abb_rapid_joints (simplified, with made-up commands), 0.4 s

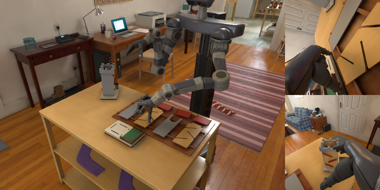R joints 10 29 1 141 -1 -111 50, 438 -242 320, 58 36 -73, 64 -76 13, 96, tips 15 -12 123, 21 106 124, 4 106 125, -13 107 122, -28 104 102. L joints 36 70 -97 66 88 -30 -61, 648 127 66, 49 11 -87, -25 97 -2, 72, tips 15 12 123, 15 -106 124, 6 -44 75, -10 -40 66, -21 -39 60. Torso joints 560. Base. Camera 1285 977 839, -52 -69 -50, -80 60 0
T_ROB_R: MoveAbsJ [9.7,29.2,0.8,141.4,-1.0,-110.9,50.3], v10, fine, tool0;
T_ROB_R: g_MoveTo 96.0;
T_ROB_R: Set_thumb [14.9,-12.0,123.1];
T_ROB_R: Set_index [21.1,105.7,124.2];
T_ROB_R: Set_middle [3.9,106.3,125.3];
T_ROB_R: Set_ring [-12.5,106.7,121.6];
T_ROB_R: Set_little [-28.2,104.4,102.2];
T_ROB_L: MoveAbsJ [36.4,70.2,-97.5,66.5,87.8,-29.5,-61.2], v10, fine, tool0;
T_ROB_L: g_MoveTo 71.8;
T_ROB_L: Set_thumb [15.1,12.0,123.1];
T_ROB_L: Set_index [15.3,-105.6,123.7];
T_ROB_L: Set_middle [6.5,-43.9,74.5];
T_ROB_L: Set_ring [-10.0,-40.5,66.3];
T_ROB_L: Set_little [-21.4,-39.1,60.1];
Set_torso [560.0];
Set_base [0.0,0.0,0.0];

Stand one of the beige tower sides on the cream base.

T_ROB_R: MoveAbsJ [9.7,29.3,0.8,141.4,-1.0,-110.9,50.3], v10, fine, tool0;
T_ROB_L: MoveAbsJ [34.7,66.4,-96.0,61.5,89.5,-28.6,-67.3], v80, fine, tool0;
T_ROB_L: g_MoveTo 72.1;
T_ROB_L: Set_thumb [15.7,12.3,122.5];
T_ROB_L: Set_index [15.6,-106.0,123.3];
T_ROB_L: Set_middle [6.3,-44.0,75.3];
T_ROB_L: Set_ring [-9.7,-40.1,67.1];
T_ROB_L: Set_little [-21.1,-39.2,60.1];
Set_base [0.1,-0.1,0.0];
